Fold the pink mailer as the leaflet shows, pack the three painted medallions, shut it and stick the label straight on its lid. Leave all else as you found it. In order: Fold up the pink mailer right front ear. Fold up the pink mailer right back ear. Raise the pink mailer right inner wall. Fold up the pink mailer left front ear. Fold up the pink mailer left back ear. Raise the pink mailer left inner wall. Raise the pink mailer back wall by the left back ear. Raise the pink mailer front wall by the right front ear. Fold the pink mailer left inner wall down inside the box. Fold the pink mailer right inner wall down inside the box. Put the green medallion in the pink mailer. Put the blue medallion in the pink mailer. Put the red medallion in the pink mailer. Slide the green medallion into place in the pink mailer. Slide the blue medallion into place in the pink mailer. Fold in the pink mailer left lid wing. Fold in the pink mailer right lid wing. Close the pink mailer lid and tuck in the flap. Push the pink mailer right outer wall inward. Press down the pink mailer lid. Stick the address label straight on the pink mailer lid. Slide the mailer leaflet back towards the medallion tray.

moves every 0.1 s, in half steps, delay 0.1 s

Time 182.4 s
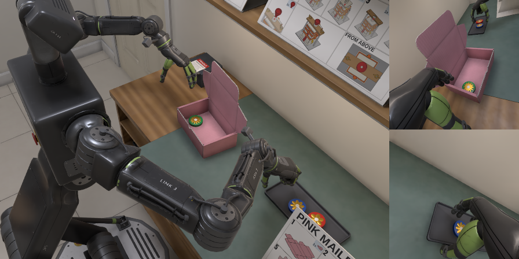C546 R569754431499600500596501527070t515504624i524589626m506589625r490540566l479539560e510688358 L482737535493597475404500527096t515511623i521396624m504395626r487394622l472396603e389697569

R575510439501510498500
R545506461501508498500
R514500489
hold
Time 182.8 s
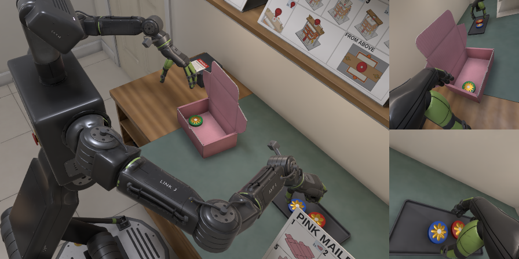C546 R582757420500600501598500521070t515504624i524589626m506589625r490540566l479539560e510689358 L483737535493597475404500527096t515511623i521396624m504395626r487394622l472396603e389697569

R497496503498500499500
hold
hold
hold
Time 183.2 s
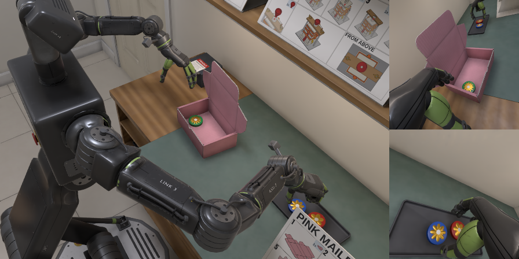C546 R582756421500600500598500521070t515504624i524589626m506589625r490540566l479539560e510689358 L482737535493597475404500527096t515511623i521396624m504395626r487394622l472396603e389697569

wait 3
R497496501
hold
R497498501
hold
hold
R493536506t500502500i500501499m500499500
R492570509t500508500i499498500m500496500r500500499l500500499
R492566508t500503500i500497500m500497500r500499500l500500499
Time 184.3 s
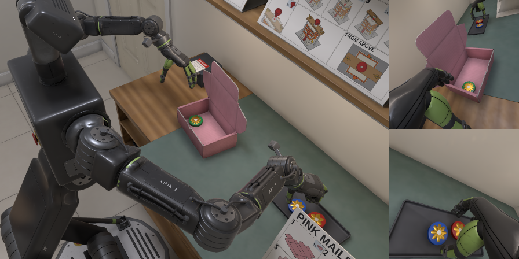C546 R581762422500600500598500521069t515505624i524590625m506589625r490540566l479539560e511692360 L482737535493597475404500527096t515511623i521396624m504395626r487394622l472396603e389697569

R497538501t500507500i500496500m500496500r500500499
R498514499t500498500i500498500m500500501r500500501l500500501
R496502498m500501500
hold
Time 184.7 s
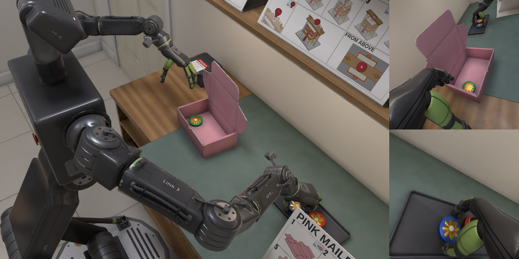C546 R581770422500600500598500521061t515510624i524586625m506585626r490540566l478539559e511694361 L482737535493597475404500527096t515511623i521396624m504395626r487394622l472396603e389697569

hold
hold
R502498501e506494507
R506500502
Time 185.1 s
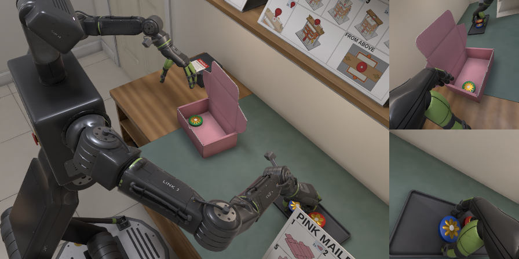C546 R581770422500600500598500521064t515508624i524586626m506586625r490540567l478539560e511695361 L482737535493597475404500527096t515511623i521396624m504395626r487394622l472396603e389697569

R508500501
R508500501i500501500
R506504501
R502510501
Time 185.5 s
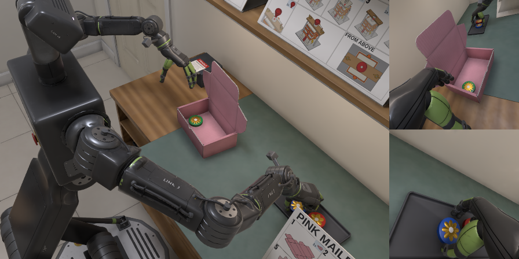C546 R583770423500600500598500521063t515507624i523584625m506585625r490540567l478539560e512694363 L482737535493597475404500527096t515511623i521396624m504395626r487394622l472396603e389697569

Ri500503500
Ri501504500m500502501
Ri501505500
hold
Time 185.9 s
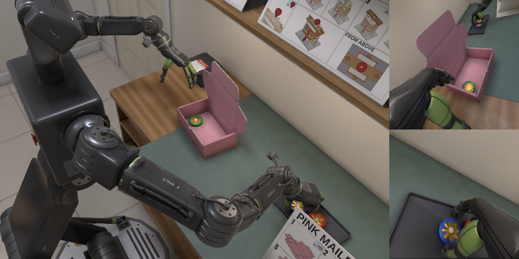C546 R583770423501600500598499521063t515506624i523584625m506585625r490540567l478539560e512694364 L482737535493597475404500527096t515511623i521396624m504395626r487394622l472396603e389697569

Rm500503501
Rt500507500i500497500m500496501
Rm500495501
Rt500506500i500495500
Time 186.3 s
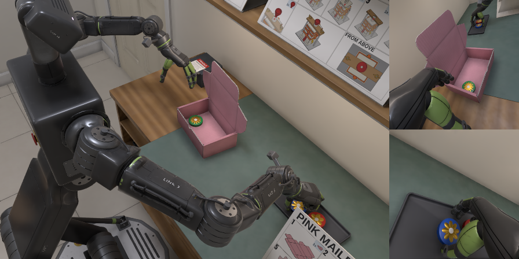C546 R583770423501600500598499521064t515507624i524586626m506584625r490540567l478539560e512694364 L482737535493597475404500527096t515511623i521396624m504395626r487394622l472396603e389697569

Rt500506500i500495500m500495500
Ri500495500
Rt501506500i500495500m501495500
Ri500495500m501500500
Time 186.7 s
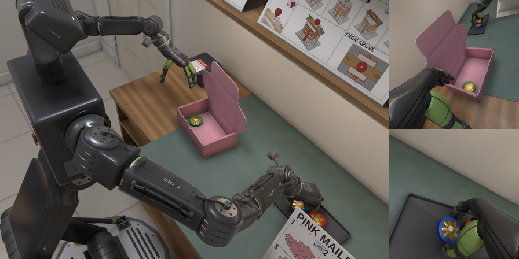C546 R584770423501600500598499521057t515509624i524580626m506583625r490540567l478539560e512694364 L482737535493597475404500527096t515511623i521396624m504395626r487394622l472396603e389697569

Rt500506500i500495500
R494510498i500494500
Rt500501500
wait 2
Ri499494499
Ri499493499
hold
Rt501508500i500497500m500496500r500500499l501500499
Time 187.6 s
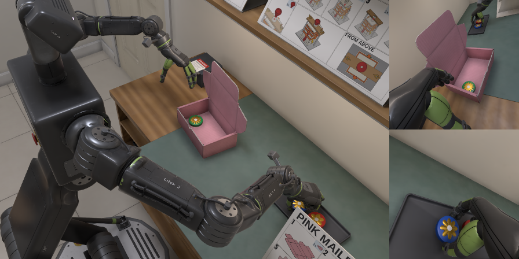C546 R584770423501600500598499521054t515510624i524576625m507583625r490540567l478539560e512694364 L482737535493597475404500527096t515511623i521396624m504395626r487394622l472396603e389697569

Rt501518499i499493499m500492499r500500497l501500497
Rt502527496i499488498m499487498
Rt502528495i499486497r500500497l501500497
Rt503527494i498482496m500492498r500500497l501500497
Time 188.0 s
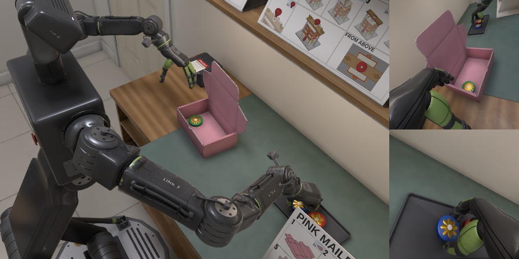C546 R583770423501600500598499521046t514515624i524577626m506574624r490540563l479539557e512694364 L482737535493597475404500527096t515511623i521396624m504395626r487394622l472396603e389697569

R496504498t503527494i498480496r500500497
R489476504r500500497l500500498
R477448514500498500500m500493498r500500497l500500498
R451442533500494500500
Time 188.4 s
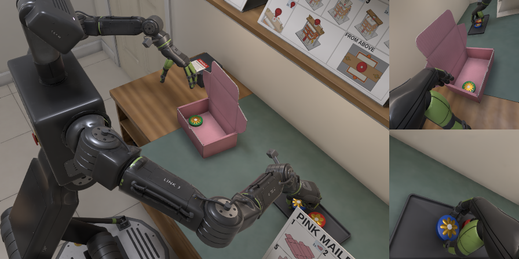C546 R582767424500600500598500521045t514515624i525577626m506574624r490540560l479539554e512694363 L483737535493597475404500527096t515511623i521396624m504395626r487394622l472396603e389697569

R426456551500492500500t503526495r500501497l500501498
R416466562500492500500
R416472564500492500500e508494512
R416474564499492502500
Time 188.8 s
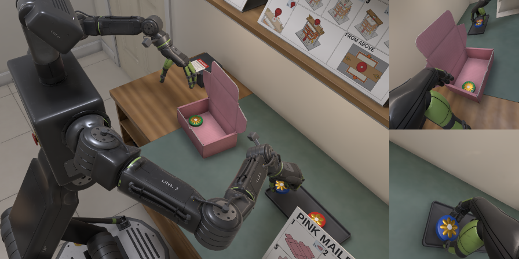C546 R565757437501600500596499527045t514515624i525577626m506573624r490541557l479540552e512691361 L482737535493597475404500527096t515511623i521396624m504395626r487394622l472396603e389697569

R414472563499492502500r500501499l500501499
R414472563500492500500
R414472563500492500500
R415474561499492502500t504527494r499502499l500501500
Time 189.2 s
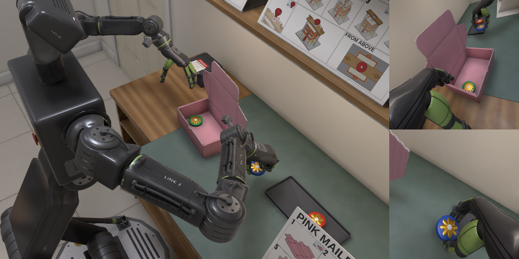C546 R549752449501600500595499532045t514515624i525577626m506573624r490541556l478541551e513691365 L482737535493597475404500527096t515511623i521396624m504395626r487394622l472396603e389697569

R416474564499492502500e519508552
R421478571500492500500e521506566
R429486578500492500500e520510579
R438494587502492501500e515516591
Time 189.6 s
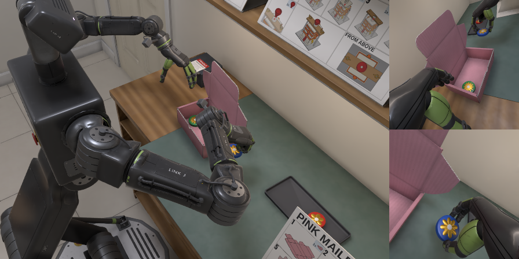C546 R530748466501600500592500538045t514515624i525577626m506573624r490543556l478542551e518694381 L482737535493597475404500527096t515511623i521396624m504395626r487394622l472396603e389697569

R447500592499494502500e510520598
R450502594499494502500e503518604
R450502594500494500500e497514603
R450502594501492498500e488512602
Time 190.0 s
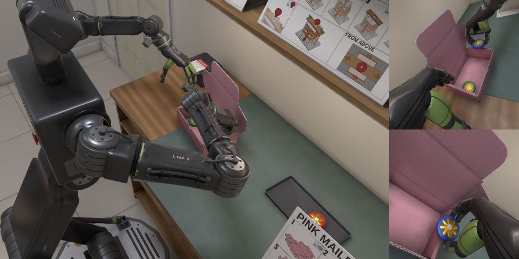C546 R519748487500600499590500543045t514515624i525577626m506573624r490543556l478542551e519698403 L482737536493597475404500528096t515511623i521396624m504395626r487394622l472396603e389697569

R450504594502494501500e481512599
R449510591502496501500e473512597
R454514580e469514587
R473508547t505527495e480508552
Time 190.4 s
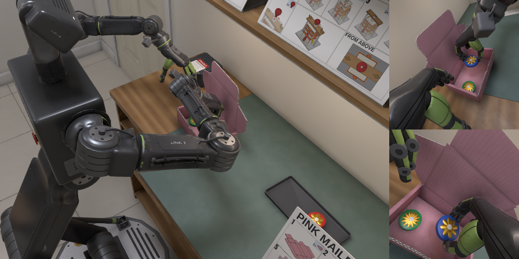C546 R509751507500600499589500546045t514515624i525577626m506573624r490543556l478542551e514700424 L482737536493597475404500527096t515511623i521396624m504395626r487394622l472396603e389697569

hold
R500498496
hold
hold
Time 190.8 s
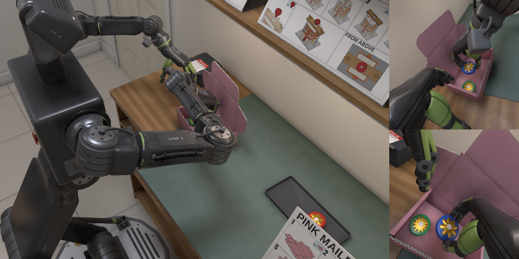C546 R508751509500600500589500546045t515515625i525577626m506573624r490543556l478542551e513701426 L482737535493597475404500528096t515511623i521396624m504395626r487394622l472396603e389697569

hold
R501498498
R502498496
hold
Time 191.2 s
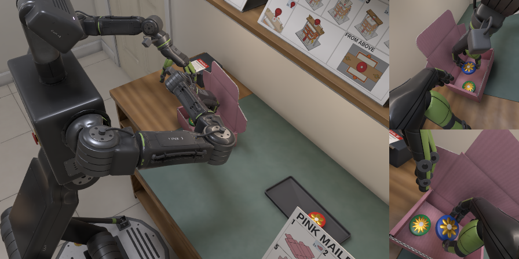C546 R508751509500600500589500546045t515515625i525577626m506573624r490543556l478542551e513701426 L482737536493597475404500527096t515511623i521396624m504395626r487394622l472396603e389697569

hold
hold
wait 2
R495534502500502500500
R493570506500504500500
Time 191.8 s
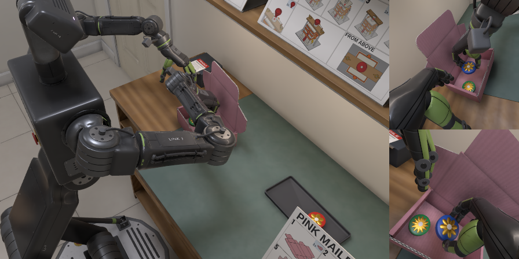C546 R508752509500600500589500546045t515515625i525577626m506573624r490543556l478542551e512702426 L482737536493597475404500527096t515511623i521396624m504395626r487394622l472396603e389697569

R495580502
R498566499
R499548497e488520502
R499530497e495508502
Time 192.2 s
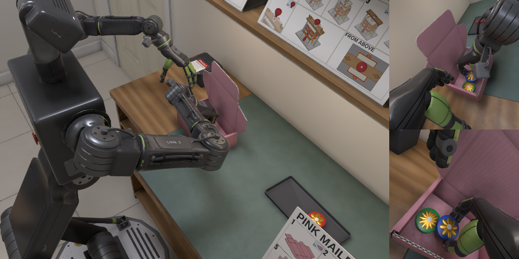C546 R507768510500600499590500544045t515515625i525577626m506573624r490543556l478542551e509709427 L482737536493597475404500527096t515511623i521396624m504395626r487394622l472396603e389697569

R499516497t503527494i497480496m500495499
hold
hold
hold
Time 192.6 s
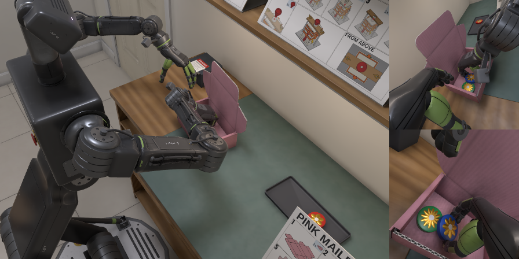C546 R507769511500600501590499544045t515515624i524576625m506572624r490543556l478542551e509709427 L482737535493597475404500527096t515511623i521396624m504395626r487394622l472396603e389697569

Rt503528494i498483497m500494499
R498514495
Rt502524496i499485498m500495499
Rt501510499i499494499m500498499
R498508495t500499500i500501500m500501500
R498474495t500497500i500503500m500503500
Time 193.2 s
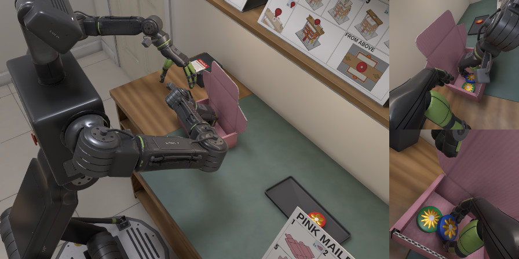C546 R507770510500600500590500544045t514514624i524577626m505572623r490543556l478542551e509710427 L482737536493597475404500527096t515511623i521396624m504395626r487394622l472396603e389697569

R498426495t501495500i500504500m500506501
R502402486t501488500i500512500m500515501r500498504l501498502
R506406470t501492500i499510500m501513501r500499503l500499503e527456479
R520436443m501510501r500498507l501498505e531462453
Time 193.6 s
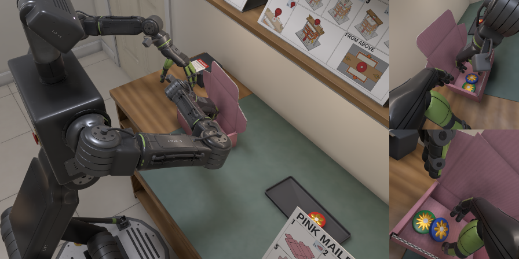C546 R507755509500600500590500544064t514506625i524586626m505583625r490542558l478541552e513702424 L482737536493597475404500527096t515511623i521396624m504395626r487394622l472396603e389697569

R535470419l500500504e531478424
R543490405r500500504l500500502e526490405
R544494404t500501500r500500502l500500502e520490400
R543496405t500501500r500500502e513484399
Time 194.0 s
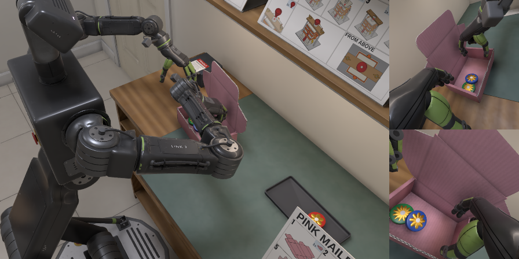C546 R515749492500600500590500544071t515504624i523589626m506589625r490541564l478540557e519699405 L482737535493597475404500527096t515511623i521396624m504395626r487394622l472396603e389697569

R542494407
R542494407r500500502l501500501
R543496405
R550498410500506500500
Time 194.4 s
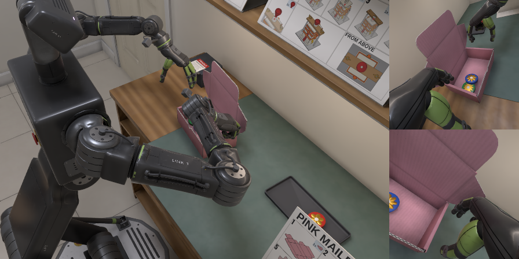C546 R524748471500600500590500544070t515504624i523589626m506589625r490541566l478540558e518695382 L482737536493597475404500527096t515511623i521396624m504395626r487394622l472396603e389697569

R560502417500514500500l500499501e483480423
R569506425500522500500e485480443
R577506433500528500500
R580508437498530499500
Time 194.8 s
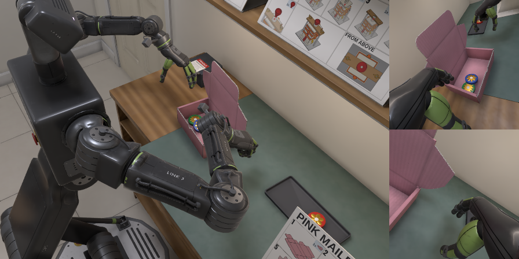C546 R538749454500600500594500533070t515504624i523589626m506589625r490541566l478539559e515691368 L482737535493597475404500527096t515511623i521396624m504395626r487394622l472396603e389697569

R578508436498530499500
R576508435500532500500
R578510436501532498500
R578510436501530498500e496494489
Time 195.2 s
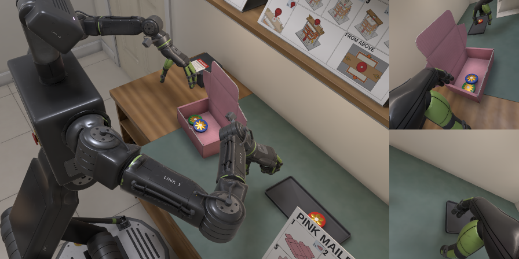C546 R555751440499600500599501510070t515504624i523589626m506589625r490541566l478539559e513691363 L482737535493597475404500527096t515511623i521396624m504395626r487394622l472396603e389697569

R578508436500530500500e500492496
R578506436498530499500e502494501
R578508436499530497500
R578508436501530498500
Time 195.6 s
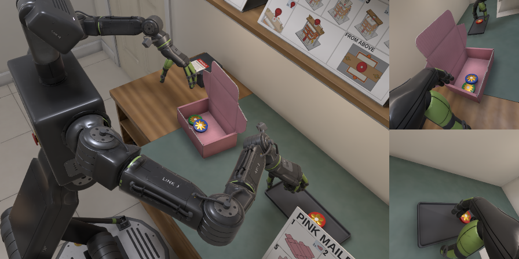C546 R571753428499600500600501490070t515504624i523589626m506589625r490541566l478539559e513690362 L482737535493597475404500527096t515511623i521396624m504395626r487394622l472396603e389697569

R577508438500530500500
R577508438498530499500
R575508439499530497500
R549504458501520498500
